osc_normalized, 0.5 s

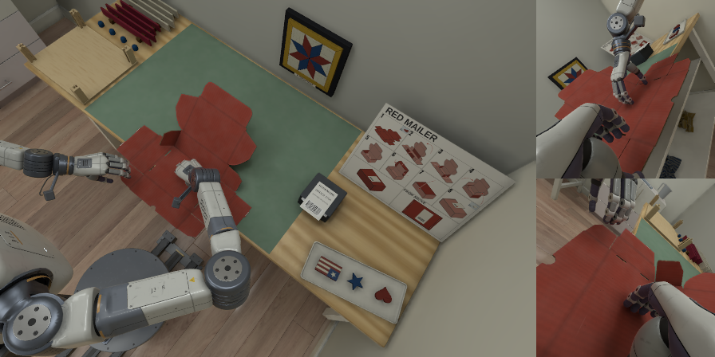R 510 -88 816, 5 1 -100, 11 99 2, 81, tips 12 -4 124, 21 92 125, 4 91 125, -12 95 122, -27 94 107. L 368 104 844, 28 -26 -92, -68 63 -38, 57, tips 15 -12 124, 21 -85 126, 4 -83 125, -12 -83 122, -27 -86 109. Base. Camera 313 -511 1837, 34 20 -92, 60 -80 5

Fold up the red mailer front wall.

[0.000, 0.000, 0.000, 0.000, 0.000, 0.000, -0.63, 0.000, 0.000, 0.000, 0.000, 0.000, 0.000, 0.000, 0.000, 0.000, 0.000, 0.000, 0.000, 0.000, 0.000, 0.000, -0.026, -0.342, -0.135, -0.266, -0.310, 0.133, -0.03, 0.000, -0.022, -0.001, 0.000, 0.014, 0.000, 0.000, 0.016, 0.001, 0.000, 0.016, 0.000, 0.000, 0.011, 0.000, 0.000, 0.000, 0.000]
